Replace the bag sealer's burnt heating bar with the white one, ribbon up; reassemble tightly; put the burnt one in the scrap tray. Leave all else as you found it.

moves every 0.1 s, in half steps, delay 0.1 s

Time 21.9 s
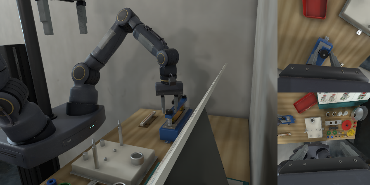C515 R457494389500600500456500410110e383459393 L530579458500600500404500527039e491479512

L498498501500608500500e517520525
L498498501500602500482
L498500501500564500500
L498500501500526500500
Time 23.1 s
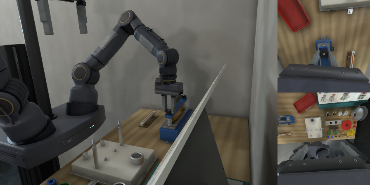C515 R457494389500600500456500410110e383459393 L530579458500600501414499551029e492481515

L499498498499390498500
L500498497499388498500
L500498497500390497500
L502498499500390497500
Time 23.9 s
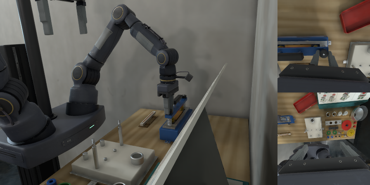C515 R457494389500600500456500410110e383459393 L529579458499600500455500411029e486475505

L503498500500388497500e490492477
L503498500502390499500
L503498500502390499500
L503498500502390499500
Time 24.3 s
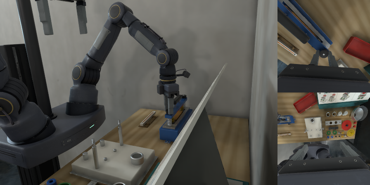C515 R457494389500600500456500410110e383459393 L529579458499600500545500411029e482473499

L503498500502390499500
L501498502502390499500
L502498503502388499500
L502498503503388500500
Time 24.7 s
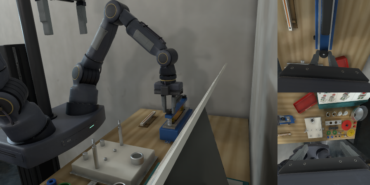C515 R457494389500600500456500410110e383459393 L529579458500600499593500462029e480471494

L501498502503390500500
L500498503502390499500
L500498503500390500500
L500498503500396500511e486502470
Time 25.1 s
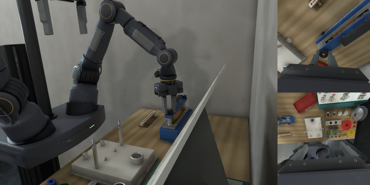C515 R457494389500600500456500410110e383459393 L530579458500600500585500552028e475471484

L500498503500436500500
L498498501500478500500
hold
L498498501500500500500
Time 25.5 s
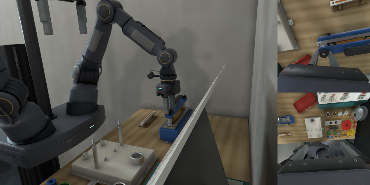C515 R457494389500600500456500410110e383459393 L530579458500600500567500574039e474471482

hold
L498498501500508500500
L498500501500548500500
L498500501500588500500
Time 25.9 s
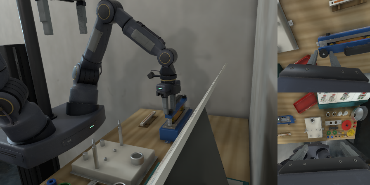C515 R457494389500600500456500410110e383459393 L530579458500600500572500570039e474471482

L498498504500608500500
L497498502500614500500
L498498501500614500500
L498498501500612500500
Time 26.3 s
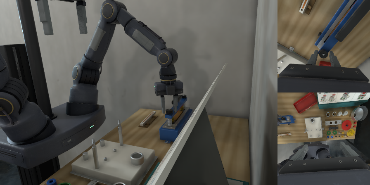C515 R457494389500600500456500410110e383459393 L530579458500600500600500497039e477471489

L498498501500612500500
L498500501500612500500
L498500501500612500500
L498500501500612500500
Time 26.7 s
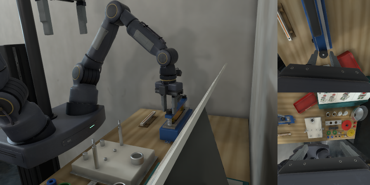C515 R457494389500600500456500410110e383459393 L530579458500600500555500417039e481472497

L498498501500612500500e521512532
L498498501501612502500
L498498501500610500500
L498498501500612500500
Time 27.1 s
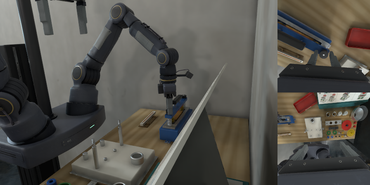C515 R457494389500600500456500410110e383459393 L530579458500600500485500401039e484474502

L498498501500612500500
L498500501500612500500
L498500501500614500500
L497498500500610500500
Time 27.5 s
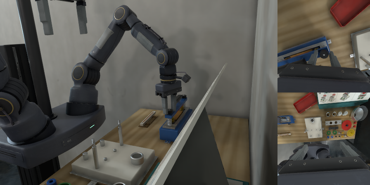C515 R457494389500600500456500410110e383459393 L530579458500600500416500446039e487476507

L497498500500610500500
L498500501500614500500
L498500501500612500500
L498498501500602500482
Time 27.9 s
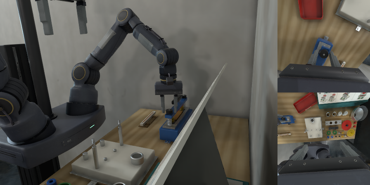C515 R457494389500600500456500410110e383459393 L530579458500600500404500526039e490479512

L498498501500564500500
L498498501500524500500
hold
L499498498
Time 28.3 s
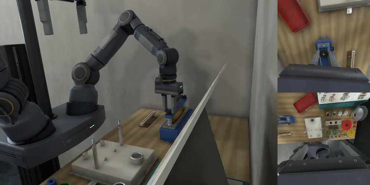C515 R457494389500600500456500410110e383459393 L530579458500600500421499562028e492481515

hold
hold
L499498498499498498490
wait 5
L499498498499454498500
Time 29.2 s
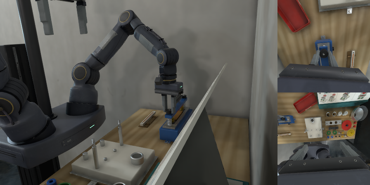C515 R457494389500600500456500410110e383459393 L530579458500600500421500561028e492481514

L499498498499406498500e492492486
L499498498499388498500
L499498498499386498500
L500498497500386500500
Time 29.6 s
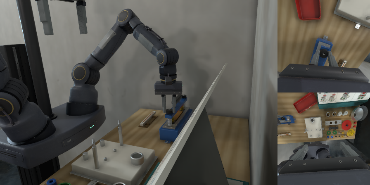C515 R457494389500600500456500410110e383459393 L529579458500600500401500512028e490479512

L500496497502384499500
L502496499500386497500
L502496499499386498500
L502496499500384497500
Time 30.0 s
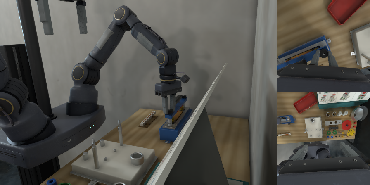C515 R457494389500600500456500410110e383459393 L529579458499600500425500434028e487476507

L502496499500386497500
L503496500500386497500
L503494500500386497500
L503494500502384499500
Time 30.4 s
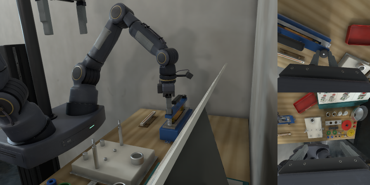C515 R457494389500600500456500410110e383459393 L529579458499600500499500400028e484474502

L503494500502386499500
L503494500502386499500e487492474
L501494502502388499500
L502494503502386499500
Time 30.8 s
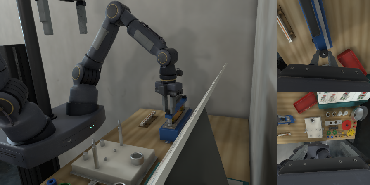C515 R457494389500600500456500410110e383459393 L529579458499600500575500433028e481472496

L501494502502384499500
L501492502502386499500
L500492503503388500500
L500492503501388502500
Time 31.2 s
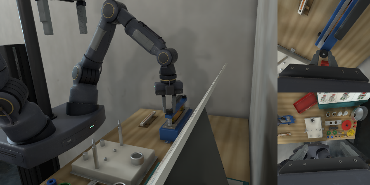C515 R457494389500600500456500410110e383459393 L529579458500600500598500522028e476471487

L500492503500396500500
L498496501502434499500
hold
hold
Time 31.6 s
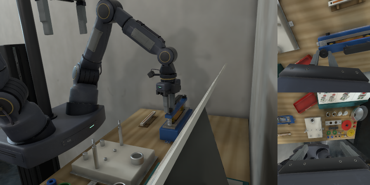C515 R457494389500600500456500410110e383459393 L530578458500600500567500574028e473470482

hold
hold
L497480502
L497462500500504500500
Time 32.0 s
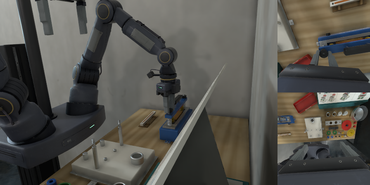C515 R457494389500600500456500410110e383459393 L530578458500600500567500574028e473470482

L494462489500526500500
L486476476500554500500
L480498465500578500500
L476520457498592501500
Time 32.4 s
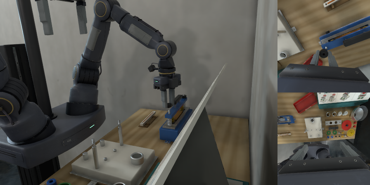C515 R457494389500600500456500410110e383459393 L528571454500600500585499553028e471468485

L475546453498600501500
L477564455500598500500
L479582463500586500500
L482596471500568500500
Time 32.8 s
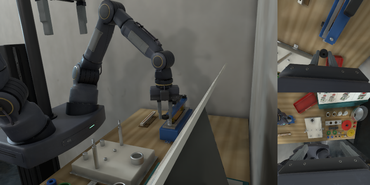C515 R457494389500600500456500410110e383459393 L523582444500600501599500483028e476472483

L488600482499544498500
L494594489497524500500
L498570497
L498546501500502500500
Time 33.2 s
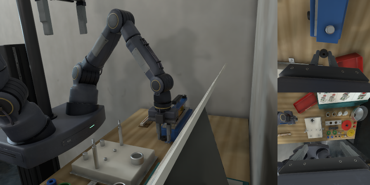C515 R457494389500600500456500410110e382459393 L521605440499600500590500455028e486484474

L498528501
L498520501
hold
L498500501500500500516
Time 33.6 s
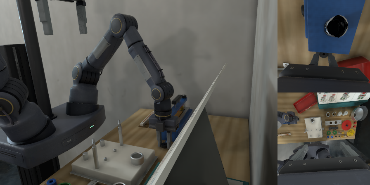C515 R457494389500600500456500410110e382459393 L521609440500600500589500455028e487487472

hold
hold
hold
hold
hold
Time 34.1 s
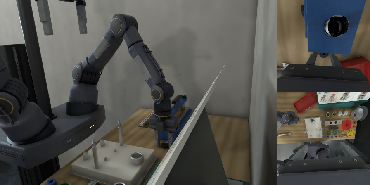C515 R457494389500600500456500410110e382459393 L521609440500600500589500455044e487487472

hold
L500500503
hold
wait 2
L498480501
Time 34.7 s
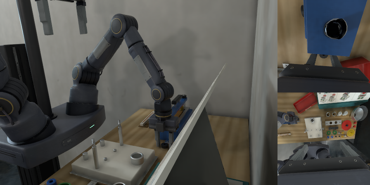C515 R457494389500600500456500410110e382459393 L521610441500600500589501455044e488487472

L498458501
L501428504499504498500
L504404512500510500500
L509394524500520500500
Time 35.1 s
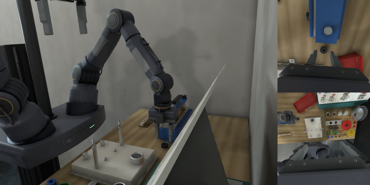C515 R457494389500600500456500410110e382459393 L521598441500600500588500453044e484482475

L516400536500532500500e480458572
L524408553500546500500
L530416563500558500500
L534428575500568500500
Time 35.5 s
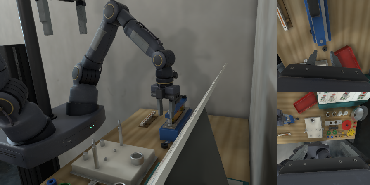C515 R457494389500600500456500410110e383459393 L527575452500600500567499426044e479471495

L539444584501576502500
L543458593501584502500
L546468596500588500500
L547478598500592500500
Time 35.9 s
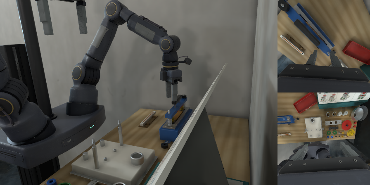C515 R457494389500600500456500410110e383459393 L536565471500600500513500401044e479469510

L546490599500594500500
L546500599500592500500
L547508598502592499500
L547518598502592499500
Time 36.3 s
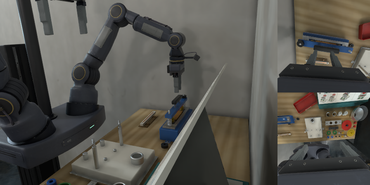C515 R457494389500600500456500410110e383459393 L547565492500600500447500415044e482472520

L543528593500590500500
L535542579500574500500
L526552558500556500500
L514550530500532497500
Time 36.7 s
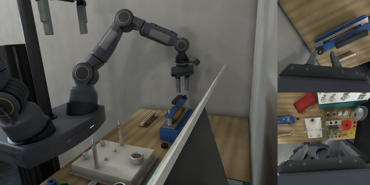C515 R457494389500600500456500410110e383459393 L555574510499600500410499456044e488480527

L503542510500510497500
L497524500
hold
hold
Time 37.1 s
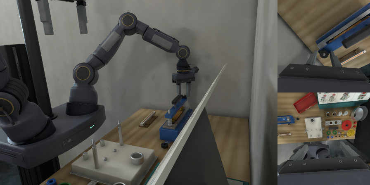C515 R457494389500600500456500410110e383459393 L556580511500600500408500460044e490482528

L497498500
hold
hold
L497498500500500500478
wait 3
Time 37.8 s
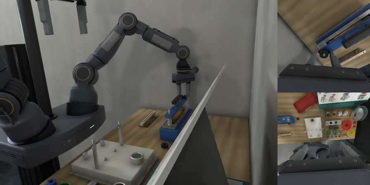C515 R457494389500600500456500410110e383459393 L556580511500600500408500460034e490482528

hold
hold
L500498500500494500500
L500498500500456500490
L500498500500414500500
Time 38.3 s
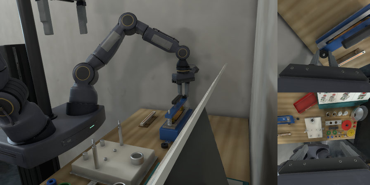C515 R457494389500600500456500410110e383459393 L556580511500600500410500455029e490482528

L500498500500392500500
L500498500500388500500
L500498500500388500500
L500498500500388500500
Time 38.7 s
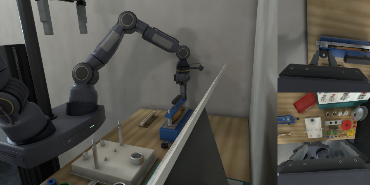C515 R457494389500600500456500410110e383459393 L556580511500600500477500403028e490480522

L500498500502390499500
L500498500502388499500
L501498502500390500500
L501498502500390500500
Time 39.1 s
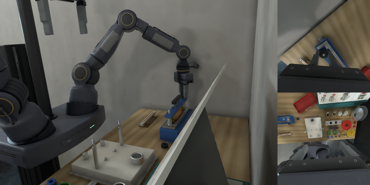C515 R457494389500600500456500410110e383459393 L556580511500600499546500411028e490479518

L501498502502390499500
L501498502503390500500
L500498503501388502500
L500498503500388500500
